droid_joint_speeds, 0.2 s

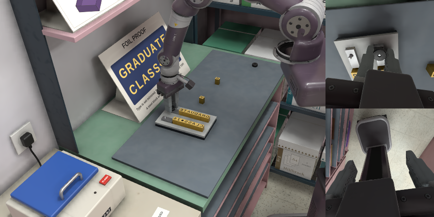R joints -27 -1 23 142 0 17 27, 237 -97 1153, 0 0 -100, 0 -100 0, 94. L joints 66 56 35 70 0 19 -21, 232 569 916, 1 1 -100, 71 -71 0, 24. Torso joints 909. Base. Camera -892 524 1783, 79 6 -61, 2 -100 -7

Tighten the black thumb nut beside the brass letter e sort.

[0.00, 0.00, 0.00, 0.00, 0.00, 0.00, 0.00, 0.00, 0.00, 0.00, -0.01, 0.00, 0.03, 0.00, -2.19, 0.85, 0.000, 0.000, 0.000, 0.00]
